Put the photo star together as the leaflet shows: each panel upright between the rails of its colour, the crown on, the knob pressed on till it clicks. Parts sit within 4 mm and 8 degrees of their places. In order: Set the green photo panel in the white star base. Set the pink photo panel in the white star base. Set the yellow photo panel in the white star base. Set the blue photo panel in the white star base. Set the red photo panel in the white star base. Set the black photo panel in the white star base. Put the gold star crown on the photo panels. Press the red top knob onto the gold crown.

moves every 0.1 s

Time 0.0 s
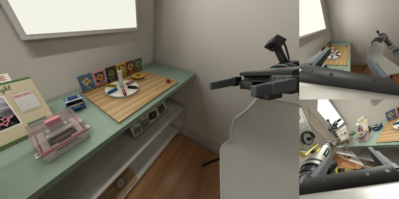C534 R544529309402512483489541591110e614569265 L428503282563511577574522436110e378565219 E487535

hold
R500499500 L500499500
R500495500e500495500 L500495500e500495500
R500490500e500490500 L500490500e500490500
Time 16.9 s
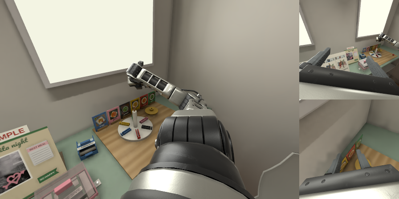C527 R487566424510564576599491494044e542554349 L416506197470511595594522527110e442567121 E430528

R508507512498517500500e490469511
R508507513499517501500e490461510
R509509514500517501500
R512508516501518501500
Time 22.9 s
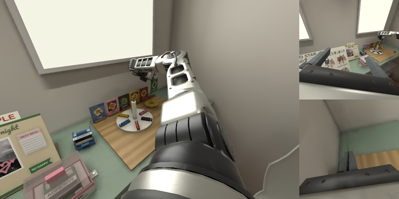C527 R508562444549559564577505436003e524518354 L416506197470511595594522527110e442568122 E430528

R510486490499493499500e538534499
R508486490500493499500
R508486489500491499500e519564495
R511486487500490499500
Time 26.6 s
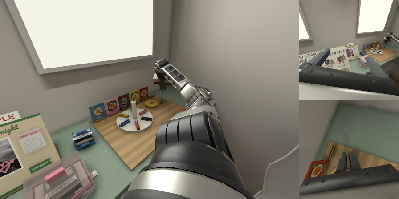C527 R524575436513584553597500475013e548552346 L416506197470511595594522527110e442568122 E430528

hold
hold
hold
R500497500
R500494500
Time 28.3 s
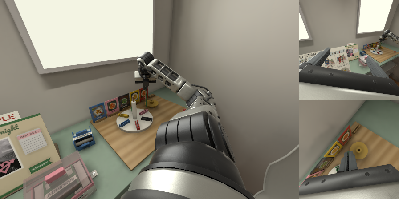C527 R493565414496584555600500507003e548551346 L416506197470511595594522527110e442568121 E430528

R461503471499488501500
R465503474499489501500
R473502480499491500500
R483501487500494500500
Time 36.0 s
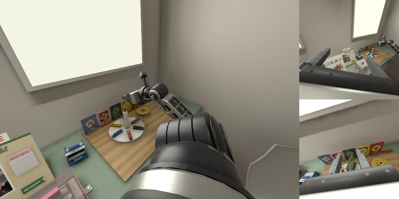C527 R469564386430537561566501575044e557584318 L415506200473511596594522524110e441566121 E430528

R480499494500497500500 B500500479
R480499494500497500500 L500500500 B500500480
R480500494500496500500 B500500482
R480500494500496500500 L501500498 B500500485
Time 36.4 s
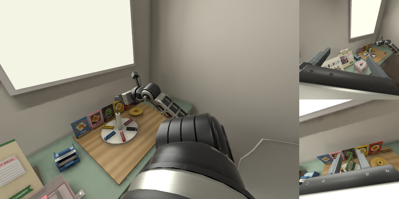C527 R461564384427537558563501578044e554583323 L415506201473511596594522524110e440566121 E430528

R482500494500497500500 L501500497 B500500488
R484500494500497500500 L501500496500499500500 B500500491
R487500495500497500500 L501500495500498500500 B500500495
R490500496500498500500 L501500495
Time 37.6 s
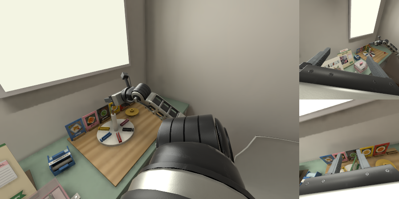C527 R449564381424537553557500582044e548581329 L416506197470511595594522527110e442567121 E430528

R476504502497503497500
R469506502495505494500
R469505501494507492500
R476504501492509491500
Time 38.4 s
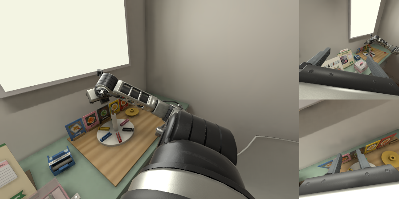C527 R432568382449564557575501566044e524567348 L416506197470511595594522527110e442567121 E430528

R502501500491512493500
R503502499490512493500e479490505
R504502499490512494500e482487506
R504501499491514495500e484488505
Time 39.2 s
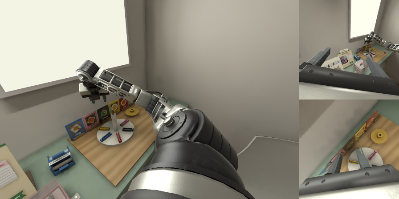C527 R435569382483585551596502529044e507558352 L416506197470511595594522527110e442567121 E430528

R500504500495516499500e487494500
R499504500496517500500e487494500
R498505500497517501500e485495499
R496505501498517501500e486493499
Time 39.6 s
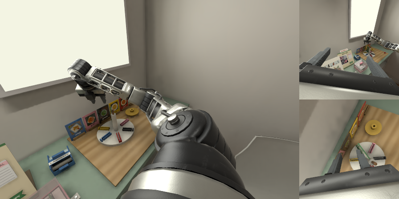C527 R434571381496588548600503503044e501555351 L416505197470511595594522527110e442567121 E430528

R495505501499517500500e485493498
R493506501500517501500e483495497
R491507501502517501500e483494497
R491507501502518501500e482493496
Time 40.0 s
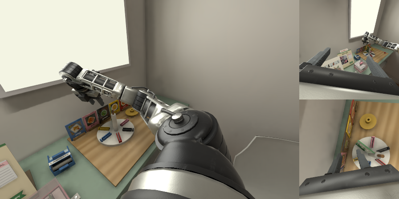C527 R431574382507588547597504477044e494552350 L416506197470511595594522527110e442567121 E430528

R490506501503518500500e480491495
R488507501504517500500e479490494
R488507502505516500500e479491493
R489506502504514500500e479492492
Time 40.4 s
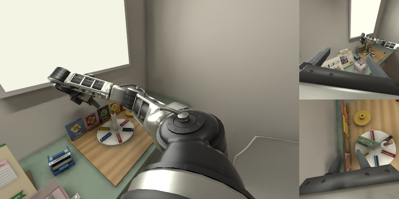C527 R426577383520585548587506452044e484549348 L416506197470511595594522527110e442567121 E430528

R492505501503510500500e484493494
R495503500502506500500e489495496
R497501500501503500500
hold
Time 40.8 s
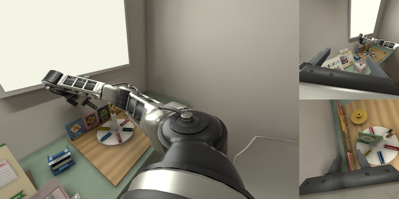C527 R424578383526584548581508442044e479546345 L416506197470511595594522527110e442567121 E430528

hold
hold
R500504501500500500482
R500508501e503500501
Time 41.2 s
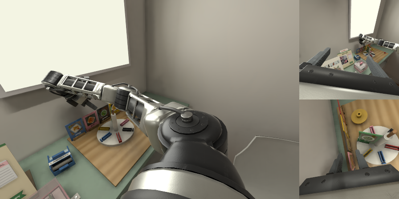C527 R423580383526584548581508442026e479547345 L416506197470511595594522527110e442567121 E430528

R501514501e504500502
R501517502e505500502
R500519502500500501500e504500502
R500517503e503498502
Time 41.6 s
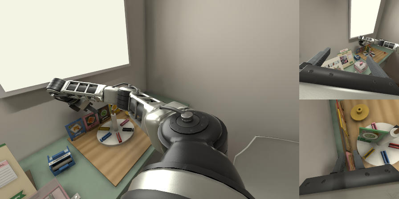C527 R424586384526584548581508442026e481547346 L416506197470511595594522527110e442567121 E430528

R500512502e501499501
R499507501e500499500
R499503500e500499500
Re500500500
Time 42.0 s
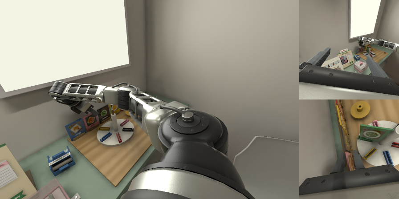C527 R424590384525584548581509442026e481546346 L416506197470511595594522527110e442567121 E430528

hold
R500500500500500500474
hold
hold
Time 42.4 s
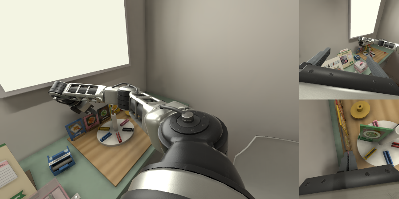C527 R424590384525584548581509442003e481546346 L416506197470511595594522527110e442567121 E430528

hold
R500500500
R500498500
R501494500
R501489499
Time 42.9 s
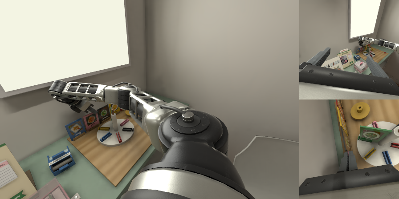C527 R424588384525584548581509442003e481546347 L416506197470511595594522527110e442567121 E430528

R502484498
R505477497500500499500
R508471495e507482506
R512466491499499499500e511476508
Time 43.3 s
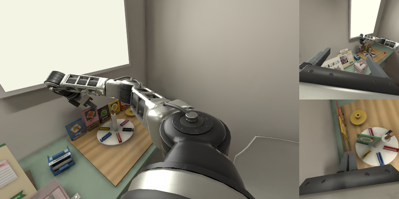C527 R426577382526584549582508443003e483541348 L416506197470511595594522527110e442567121 E430528

R517462489e515472508 Le500500500
R521462491499500498500e518471508 Le500501499
R525465494499500498500e521468507
R530472501498499498500e527471507
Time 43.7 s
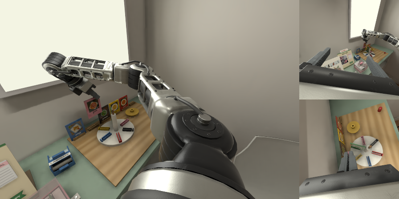C527 R436561379527584548583506444003e491528352 L416506197470511595594522527110e442567121 E430528

R536480510498499498500e533480507
R541486517498500498500e537490507
R543490520499500498500e538496506
R542493521499500498500e537499504
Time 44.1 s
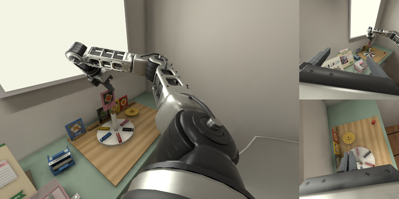C527 R452555385528584546583503444003e508522355 L416505197470511595594522527110e442567121 E430528

R539497519499499498500
R530507514
R520518508
R509531501
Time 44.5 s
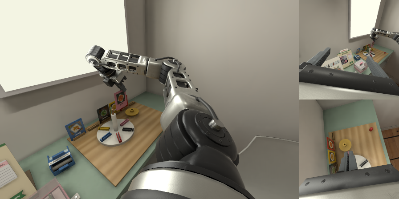C527 R466560392529584546584501445003e520525356 L416505197470511595594522527110e442567121 E430528

R501541497
R497543495
R496539494499500500500
R497528495
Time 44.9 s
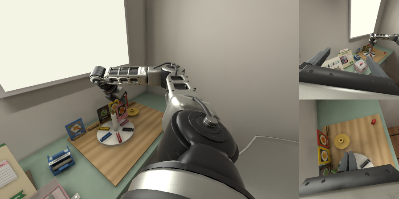C527 R465578389530584545584500445003e521529356 L416505197470511595594522527110e442567121 E430528

R498517497
R499508499
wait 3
R500500500
R499501499
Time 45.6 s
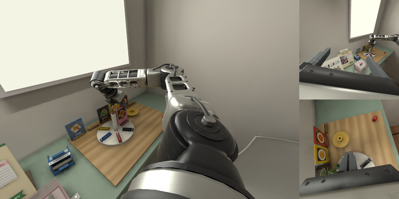C527 R465581389530584545584500445003e520530356 L416505197470511595594522527110e442567121 E430528

R499504499
R499507499
R499508499
R500509500
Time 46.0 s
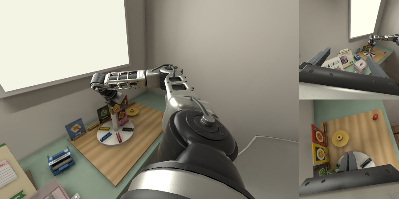C527 R464584388530584545584500445003e520531356 L416505197470511595594522527110e442567121 E430528

R500508500
R500505500
R500502500
hold
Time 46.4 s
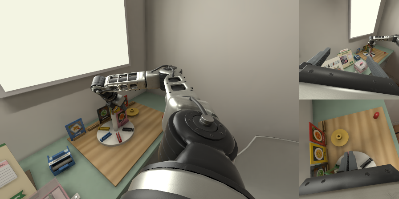C527 R464586388530584545584500445003e519531356 L416505197470511595594522527110e442567121 E430528

hold
R500501500500500500519
hold
hold
hold
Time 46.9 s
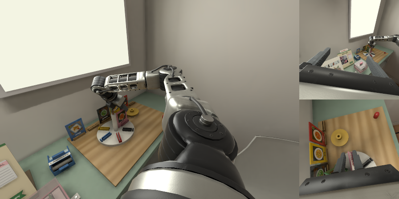C527 R464586388530584545584500445022e519531356 L416505197470511595594522527110e442567121 E430528

R500497500
R500493500
R499487500e500493499
R498480500
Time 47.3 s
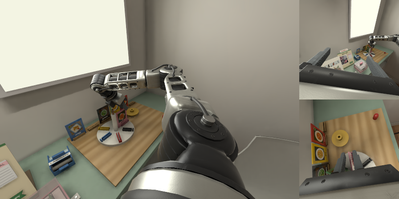C527 R464583388530584545584500445022e520530356 L416505197470511595594522527110e442567121 E430528

R494479506500501501522
R489484516501501501500
R482492528502501502500
R476500538502501502500
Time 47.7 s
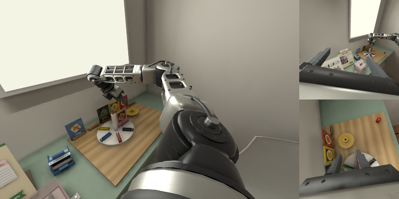C527 R459576395529584546583503444044e514527356 L416505197470511595594522527110e442567121 E430528

R474504542502501502500
R475505541502501503500
R480504534502500503500
R486503524502500502500
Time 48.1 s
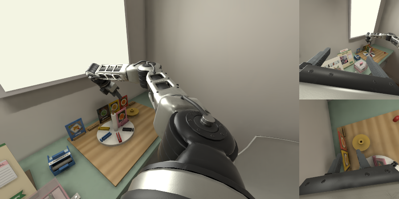C527 R450578411527584547582506443044e499527354 L416505197470511595594522527110e442567121 E430528

R491502513502500501500
R496501505
hold
hold
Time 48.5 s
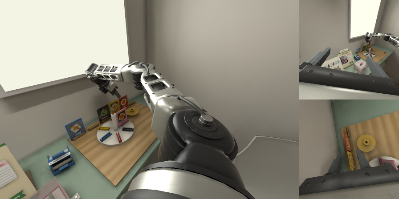C527 R447578416526584548582508443044e495528353 L416505197470511595594522527110e442567121 E430528

hold
R500504501500500500482
R500508502
R500513502
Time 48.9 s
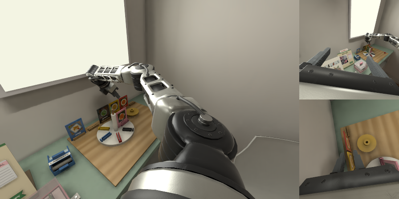C527 R447581417526583548582508443026e495529353 L416505197470511595594522527110e442567121 E430528

R501517503
R501518503
R500516502500500501500
R500512501
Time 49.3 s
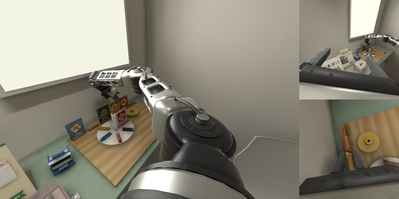C527 R447588418526584548581508443026e494532353 L416505197470511595594522527110e442567121 E430528

R500507501
hold
R500501500
R500500500501500500474
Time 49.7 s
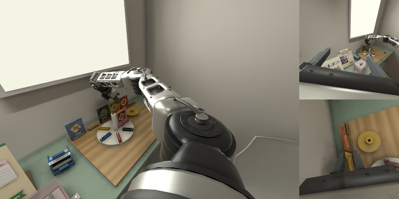C527 R447590418525584549581509443026e493533353 L416505197470511595594522527110e442567121 E430528

hold
R500500500500500500500
hold
R500499500
R500497500
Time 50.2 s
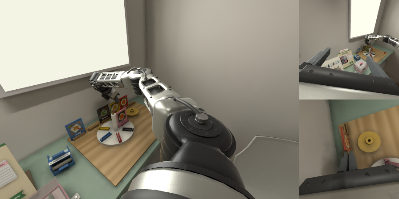C527 R447590418526583549581509443003e494533353 L416505197470511595594522527110e442567121 E430528

R500494500
R501488500
R501483499500499500500
R502479498500496500500
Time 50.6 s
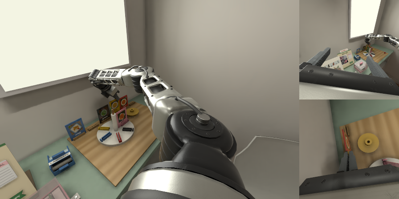C527 R448585418525583549582509443003e495531353 L416505197470511595594522527110e442567121 E430528

R502476498500492499500
R503474499500488499500
R503474498499485500500
R503473497499483500500
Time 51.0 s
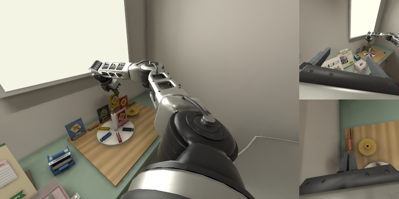C527 R449573417517583552591508458003e504527355 L416505197470511595594522527110e442567121 E430528

R502473497500481499500
R501474495500481499500
R501476493499482499500
R497481489499482499500
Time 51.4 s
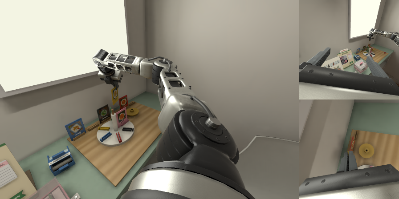C527 R449562414502584555599507486003e514525356 L416505197470511595594522527110e442567121 E430528

R493486483500481499500
R490491478500481500500e515500500
R489494474500481500500e515498499
R488496473500481499500e512499499
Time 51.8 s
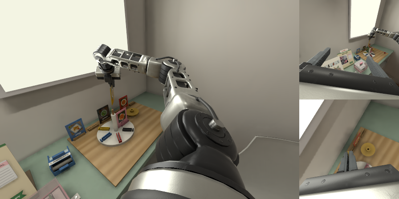C527 R445557405487583554599506515003e521525356 L416506197470511595594522527110e442567121 E430528

R487496473500481499500e507503500
R487496473499482499500
R488496472499482499500
R488495472500481500500
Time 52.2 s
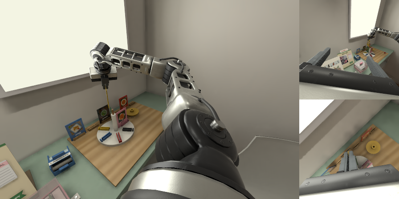C527 R440555393474584548590504543003e524526355 L416506197470511595594522527110e442567121 E430528

R488495472500481500500
R488496472500481499500
R489497473500481499500
R491502477500481500500
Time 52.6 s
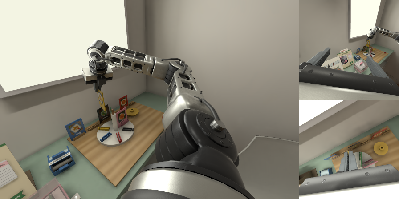C527 R435553380462584539574503567003e525527355 L416506197470511595594522527110e442567121 E430528

R493508482500481500500
R495516488500481500500
R497523493501481500500
R499527496501482500500
